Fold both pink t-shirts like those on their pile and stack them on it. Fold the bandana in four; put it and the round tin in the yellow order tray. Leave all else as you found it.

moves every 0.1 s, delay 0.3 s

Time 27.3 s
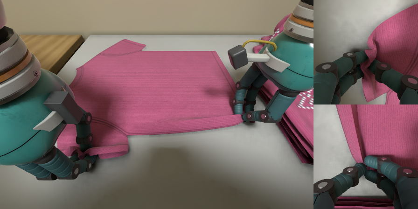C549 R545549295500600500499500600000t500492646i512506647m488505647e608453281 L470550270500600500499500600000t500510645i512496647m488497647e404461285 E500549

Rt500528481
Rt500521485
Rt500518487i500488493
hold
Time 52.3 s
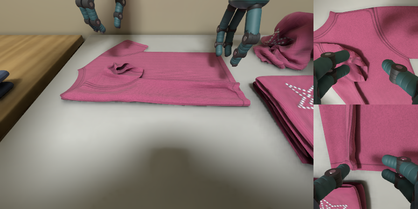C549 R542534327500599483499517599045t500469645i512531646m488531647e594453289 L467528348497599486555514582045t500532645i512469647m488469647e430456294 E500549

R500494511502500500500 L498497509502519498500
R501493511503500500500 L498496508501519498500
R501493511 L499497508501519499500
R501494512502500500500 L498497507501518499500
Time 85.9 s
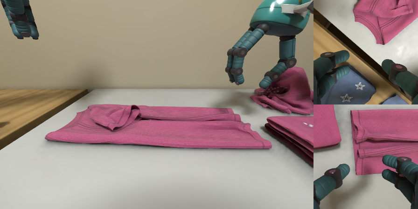C523 R551512322482598500402482500046t500469645i512531646m488531647e618475278 L439489319500600501565500424045t500532645i512469647m488469646e382441272 E500523

R499527498501500499500
R500526498
R500521499
R500515499
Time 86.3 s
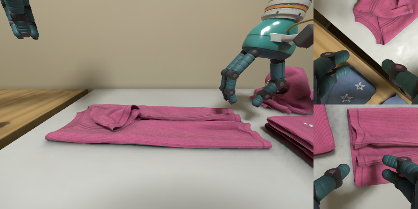C523 R549522321482598500402482500046t500469645i512531646m488531647e618479277 L439489319500600501565500424045t500532645i512469647m488469646e382441272 E500523

R500508499
hold
hold
hold
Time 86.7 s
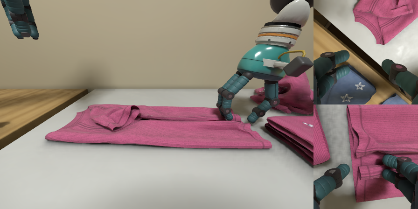C523 R549532320483599500401483499046t500469645i512531646m488531647e618483276 L439489319500600500565500424045t500532645i512469647m488469646e382441272 E500523

hold
R500501500
R500503500
R499504500
R499503500
R500503500
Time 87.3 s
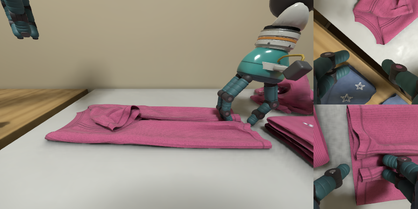C523 R549533320483599500401483499046t500469645i512531646m488531647e618483276 L439489319500600500565500424045t500532645i512469647m488469646e382441272 E500523

R500504500
R499503500
R499503500
Rt500499501
hold
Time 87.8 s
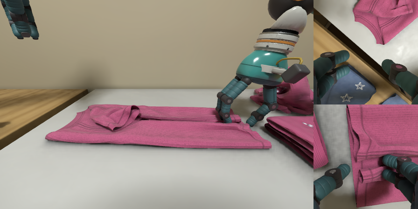C523 R549534320484599501401484499045t500469645i512531646m488531647e618484276 L439489319500600501565500424045t500532645i512469647m488469646e382441272 E500523

hold
Rt500504500i500496500m500495500
R498503500t500505500
Ri500496500m500495500
R497503500t500505500i500496500m500495500
R497502500t500504500i500496500m500495500
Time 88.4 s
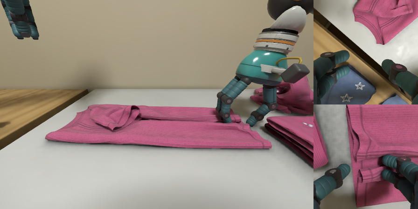C523 R549534320484599501401484500042t500470645i512530646m488529647e618484276 L439489319500600500565500424045t500532645i512469647m488469646e382441272 E500523

R496502500t500504500i500496500m500495500
R496503500t500504500i500496500m500495500
Rt500504500i500496500m500495500
R497502499i500496500m500495500
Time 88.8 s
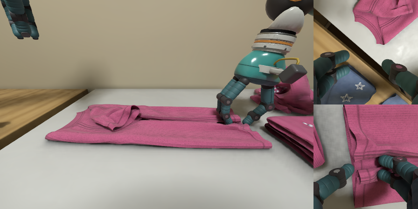C523 R548534320484599501401484500032t500476645i512525646m488523647e618484276 L439489319500600500564500424045t500532645i512469647m488469646e382441272 E500523

R497502499t500503500i500496500m500495500
R497503500t500503501i500496501m500495500
R497503500t500503501i500496501m500495500
R497503499t500503501i500495500m500495500
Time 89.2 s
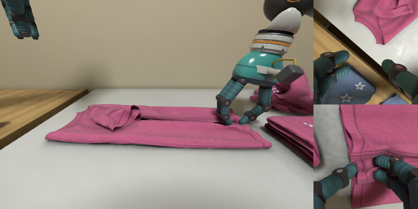C523 R547534320484599501401484499022t500480645i512520646m488518647e617485277 L439489319500600501564500424045t500532645i512469647m488469646e382441272 E500523

R497503499t500504501i500494500m500494500
R497503499t500504501i500494500m500494500
R497503500t500505500i500494500m500494500
R497503500t500505500i500494500m500494500
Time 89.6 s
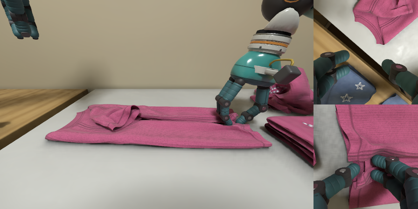C523 R546534320483599501401483499014t500484645i512516647m488513647e616485277 L439489319500600501565500424045t500532645i512469647m488469646e382441272 E500523

Rt500506500i500494500m500493500
Ri500494499m500493499
Rt500506500i500494500m500498499
R501504499t500503499i500494499
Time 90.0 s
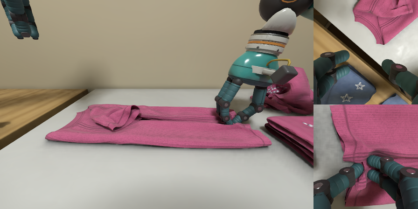C523 R545534321483599501401483499003t500489646i512509647m488508648e616485278 L439489319500600501565500424045t500532645i512469647m488469646e382441272 E500523

Rt500504498i500498499m500495498
Rt500515492i500489494m500485494
Rt500525485i500481489m500477489
Rt500531480i500477486m500472485
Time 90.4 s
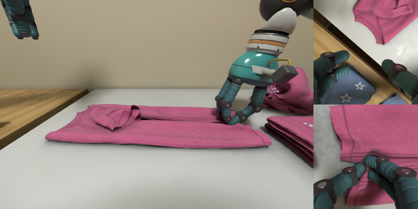C523 R545534321483599501401483499000t500491646i512505648m488508648e616485278 L439489319500600501565500424045t500532645i512469647m488469646e382441272 E500523

hold
hold
Rt500529481i500478487
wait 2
R500500499m500474486 L498500498500499500500
R500495499 L496499496500497500500
R498488500499500499500 L493497493500495500500
R497482500 L491496490500494500500
R495478500500500499500 L488496488500492500500
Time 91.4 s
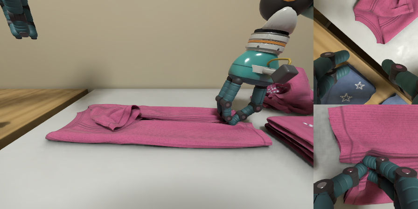C523 R545534320483599501401483499000t500493645i512503646m488506647e616485278 L438489318500600501565500424045t500532645i512469647m488469646e381441272 E500523

R494476500500500498500 L486497486499491500500
R490473501499500498500 L485496484499490500500
R488473501 L484495484500490500500
R485473501500500498500 L484495484500490500500
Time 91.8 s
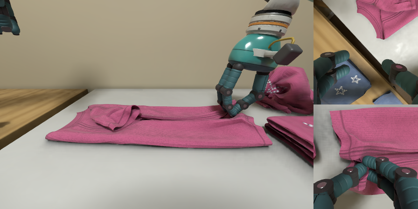C523 R543525320484599500401484500000t500493645i512503646m488506647e614482280 L434487313500600501573500432045t500532645i512469647m488469646e378440267 E500523

R483474501500500498500 L484495483500490500500
R482476501e485480515 L484495484500490500500
R481478501500500498500e485476514 L484495484499489500500
R480480501e482481514 L485495483499490500500
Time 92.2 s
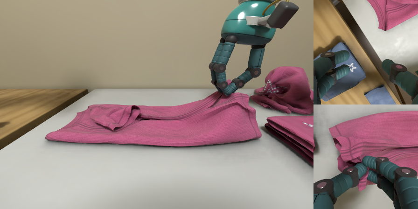C523 R537514320487599500401487500000t500493645i512503646m488506647e609477286 L427485306500600500583500444045t500532645i512469647m488469646e373439258 E500523

R478482501499500499500e479483514 L484495484500490500500
R477483501499500499500e479480513 L484495484500490500500
R475483501500500498500e478481512 L484494484500489500500
R475486500e477480511 L485495484499490500500
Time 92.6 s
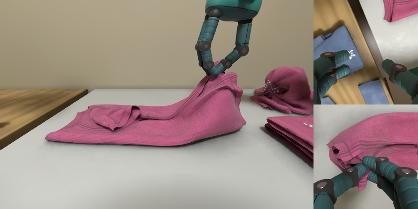C523 R529504321489599500401489500000t500493645i512503646m488506647e602469292 L420483299500600500590500457045t500532645i512469647m488469646e369438248 E500523

R475488500500500499500e477480510 L486496484499491500500
R477489501e478486509 L487496486500492500500
R480492501500500499500 L489496489500493500500
R484495500 L492497492500494500500
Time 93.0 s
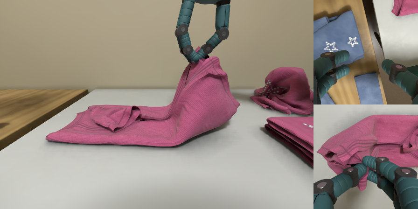C523 R518498321492600499400492500000t500493645i512503646m488506647e592461297 L414481292500600500596500472045t500532645i512469647m488469646e367437238 E500523

R488496500 L494498494500496500500
R493498500 L496499496
hold
hold
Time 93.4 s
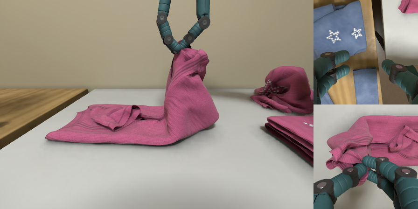C523 R510494321493600499400493500000t500493645i512503646m488506647e584456301 L409479287500600500598500481045t500532645i512469647m488469646e365437230 E500523

hold
hold
hold
hold
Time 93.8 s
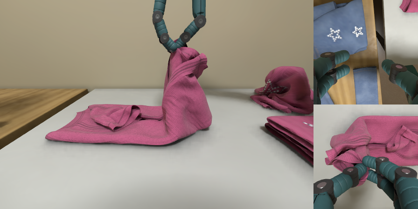C523 R509494321493600499400493500000t500493645i512503646m488506647e582456301 L409479287500600500598500482045t500532645i512469647m488469646e365437228 E500523

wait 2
R504501500
R508501500
R512502500
R515504500
R518506500
R520506500500500501500
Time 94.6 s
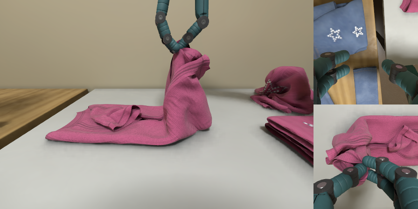C523 R511494321493600499400493500000t500493645i512503646m488506647e584456301 L409479287500600500598500482045t500532645i512469647m488469646e365437229 E500523

R523508499
R523510499500500501500
R522512499
R521512500500500501500
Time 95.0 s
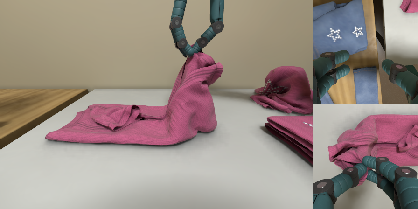C523 R518496321492600499400492500000t500493645i512503646m488506647e591458298 L409479287500600500598500482045t500532645i512469647m488469646e365437229 E500523

R520514500
R519517499500500501500
R518519499
R518520500e518505487
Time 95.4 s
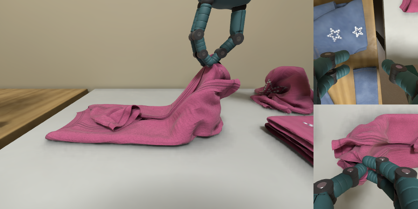C523 R528501321490600499400490500000t500493645i512503646m488506647e600461294 L409479287500600500598500482045t500532645i512469647m488469646e365437229 E500523

R516520500500500501500
R515521500
R514522499500500501500
R512521499
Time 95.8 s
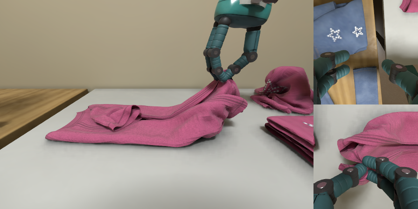C523 R536509321489599500401489500000t500493645i512503646m488506647e608464289 L409479287500600500598500482045t500532645i512469647m488469646e365437228 E500523

R511521500500500501500
R509521500
R508518500
R506515500501501501500
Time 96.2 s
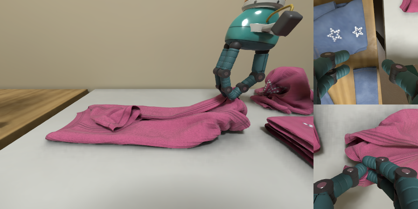C523 R542519321488599500401488500000t500493645i512503646m488506647e613468284 L409479287500600500598500482045t500532645i512469647m488469646e365437228 E500523

R504512500
R503509500
R501505500
hold
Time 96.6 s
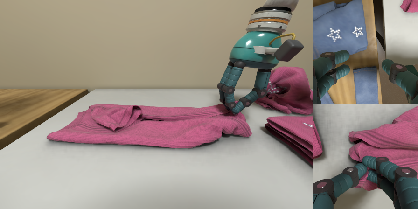C523 R545527321487599500401487500000t500493645i512503646m488506647e616472281 L409479287500600500598500482045t500532645i512469647m488469646e365437228 E500523

hold
hold
R501500500t500525484i500482489m500478488
R502500500t500506494i500499497m500496496
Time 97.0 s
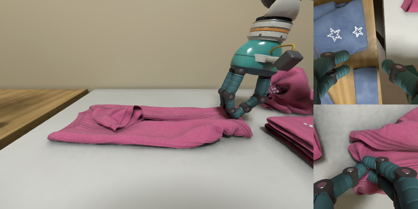C523 R546529321486599500401486500000t500493645i512503646m488506647e617473280 L409479287500600500598500482045t500532645i512469647m488469646e365437228 E500523

R502500500t500484500i500520501m500517500
R502499500t500476501i500523501m500522500
R502499500t500473502i500527501m500526500
R503500500t500486501i500515500m500515500
R503500500i500507500m500506500
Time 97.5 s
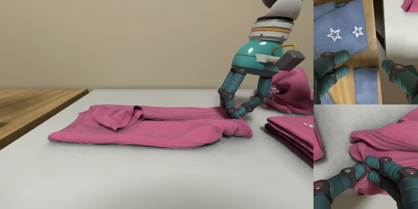C523 R547529321486599500401486500008t500487644i512512646m488512646e617473280 L409479287500600500598500482045t500532645i512469647m488469646e365437228 E500523

Ri500501500
R502499501t500501500
R502500501
R502500500
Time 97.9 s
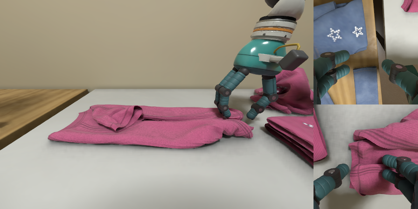C523 R548529321486599500401486500047t500467646i512531647m488531646e618472279 L409479287500600500598500482045t500532645i512469647m488469646e365437228 E500523

R502500500
R502499500
R502500500
hold
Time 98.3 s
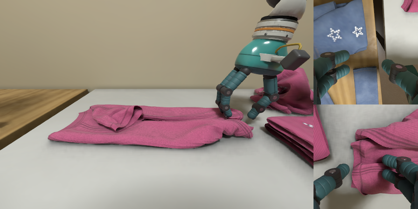C523 R549529321486599500401486500046t500468646i512531647m488531647e618472279 L409479287500600500598500482045t500532645i512469647m488469646e365437228 E500523

hold
hold
R502493500500501499500
R504486501499502498500
R505479502499503497500
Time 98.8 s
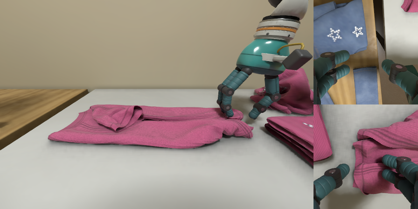C523 R549529321486599500401486500046t500468646i512531647m488531647e619472278 L409479287500600500598500482045t500532645i512469647m488469646e365437228 E500523

R504474502499505496500
R501471503500506495500
R497472503500505495500
R493473505499505495500e487485513
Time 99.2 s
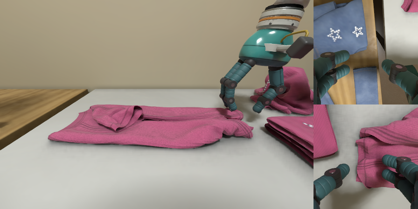C523 R551523321489599500401489503046t500468646i512531647m488531647e618469279 L409479287500600500598500482045t500532645i512469647m488469646e365437228 E500523

R490474506499505495500
R490478505500504496500
R491485503500503497500
R495492502
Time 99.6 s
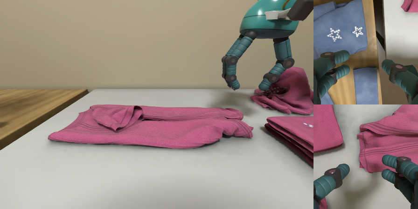C523 R550511323496600500401496511046t500468646i512531647m488531647e614463283 L409479287500600500598500482045t500532645i512469647m488469646e365437229 E500523

hold
hold
hold
R500502499500503500500t500505500i500495500m500495500
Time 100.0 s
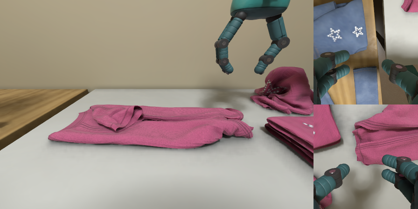C523 R546504324500600500401500516046t500468646i512531647m488531647e609460287 L409479287500600500598500482045t500532645i512469647m488469646e365437228 E500523

R500503498500506500500
R500504497500509500500t500505500i500495500m500495500
R499505496500511500500t500505500i500495500m500495500
R499506495500513500500t500504499i500498500m500498500
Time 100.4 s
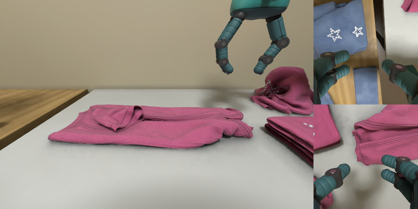C523 R546504324500600500402500519041t500470646i512529647m488529647e609460287 L409479287500600500598500482045t500532645i512469647m488469646e365437228 E500523

R499507495500516500500t500513496i500491498m500491498
R499507495500518500500t500504499i500497499m500497499
R499508494500519500500t500510497i500492498m500492498
R499509493500519500500t500495502i500502501m500502501
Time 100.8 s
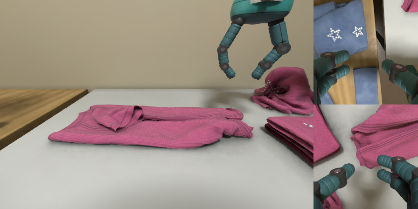C523 R546507322500600500407500536031t500476645i512524646m488524646e610461287 L409479287500600500598500482045t500532645i512469647m488469646e365437228 E500523

R498509493499519500500
R498508494499519500500
R498508494500519500500
R499508494500519500500
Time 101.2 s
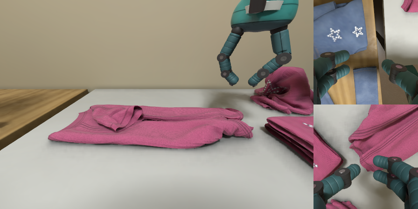C523 R545510319500600500421500561020t500482644i512519646m488519646e611462286 L409479287500600500598500482045t500532645i512469647m488469646e365437228 E500523

R499508493500519500500
R499508493500519500500
R499509494500520499500e502500499
R499509494500519499500
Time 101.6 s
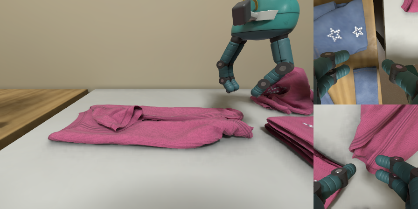C523 R545514317499600500442500581027t500478645i512522646m488521646e612464285 L409479287500600500598500482045t500532645i512469647m488469646e365437228 E500523

R499508494500519500500
R499507494500518500500 L500500500500499500500
R499507494500517500500
R499507495500515500500
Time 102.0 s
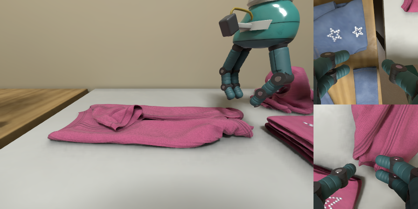C523 R544517314500600500468500595027t500477645i512522646m488521646e612465285 L409479287500600500598500482045t500532645i512469647m488469646e365437229 E500523

R499505496500512500500
R499504497500509500500
R499503498500507500500
R500502499
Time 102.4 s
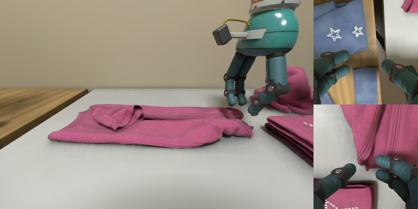C523 R544520312500600500492500600027t500477645i512522646m488521646e613466284 L409479287500600500599500483045t500532645i512469647m488469646e365437229 E500523

hold
hold
hold
R500503499501500500500t500496500i500503500m500504500
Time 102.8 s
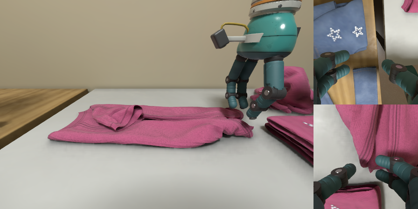C523 R544521311500600500500500600027t500477645i512522646m488521646e613467284 L409479287500600500599500483045t500532645i512469647m488469646e365437229 E500523

R499506499502500500500
R499510499504500500500t500497500i500503500m500503500
R499512499505500500500
R499513499505500500500
R498513499506500500500
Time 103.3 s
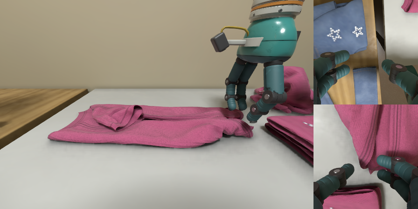C523 R543523311500600502500498600033t500474645i512524646m488524646e614468284 L409479287500600500599500483045t500532645i512469647m488469646e365437229 E500523

R498513499506500500500
R499512499505500500500
R499510499504500500500
R499507499503500500500
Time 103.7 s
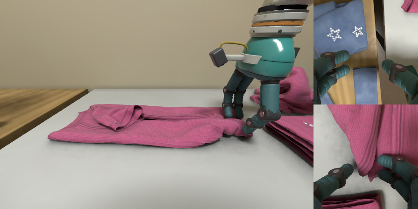C523 R543529311500599511500489599034t500474645i512525646m488525646e614470283 L409479287500600500599500483045t500532645i512469647m488469646e365437229 E500523

R499504499
R500502499501500500500
hold
hold
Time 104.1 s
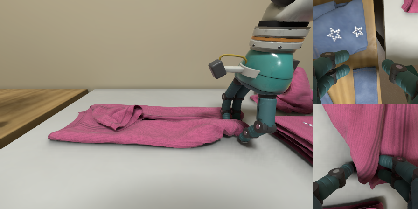C523 R542533310500599516500484599034t500474645i512525646m488525646e615473282 L409479287500600500599500483045t500532645i512469647m488469646e365437229 E500523

Rt500504500i500496500m500496500
R500500501t500505500i500495500m500495500
hold
Rt500505500i500495500m500495500
Rt500505500i500495500m500495500
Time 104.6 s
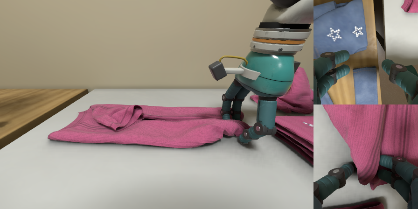C523 R542533310500599517500483599033t500475645i512525646m488524646e615473282 L409479287500600500599500483045t500532645i512469647m488469646e365437229 E500523

Rt500505500i500495500
Rt500505500i500495500m500495500
Rt500505500i500495500m500495500
Rt500505500i500495500m500495500
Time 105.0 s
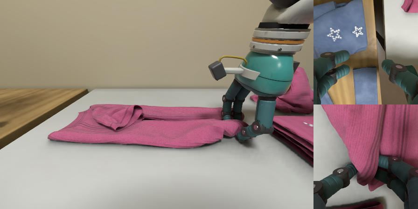C523 R542533311500599517500483599021t500481645i512519647m488518646e615473282 L409479287500600500599500483045t500532645i512469647m488469646e365437229 E500523

Rt500505500i500495500m500495500
Rt500505500i500495500m500495500
Rt500505500i500495500m500495500
Rt500505500i500494500m500495500
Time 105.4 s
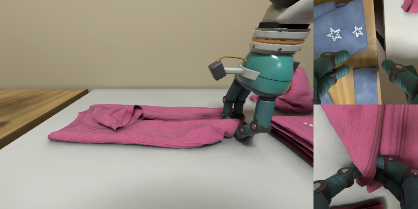C523 R542533311500599517500483599010t500487645i512513647m488513647e615473282 L409479287500600500599500483045t500532645i512469647m488469646e365437229 E500523

Rt500505500i500494500m500494500
Rt500506499i500493499m500493499
Rt500502499i500492499m500492499
Rt500508496i500492497m500493497
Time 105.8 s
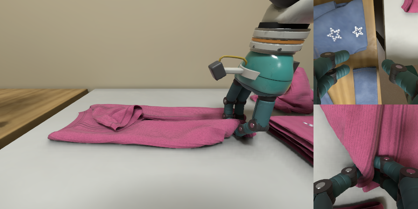C523 R542533311500599517500483599002t500491646i512510647m488509647e615473282 L409479287500600500599500483045t500532645i512469647m488469646e365437229 E500523

Rt500521490i500483492m500484492
Rt500531482i500476487m500477487
Rt500534478i500474484m500474485
Ri500474485
Rt500532479
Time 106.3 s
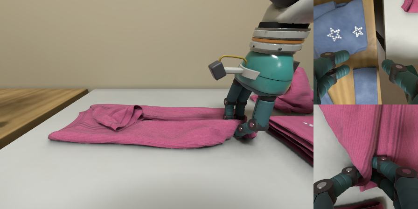C523 R542533311500599517500483599000t500491647i512506648m488506648e615473282 L409479287500600500599500483045t500532645i512469647m488469646e365437229 E500523

R500501501
hold
hold
R501500501
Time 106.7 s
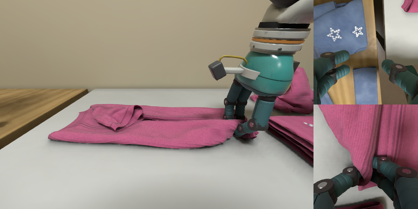C523 R542533311500599517500483599000t500492646i512506648m488506647e615473282 L409479287500600500599500483045t500532645i512469647m488469646e365437229 E500523

hold
hold
R500501501
hold
hold
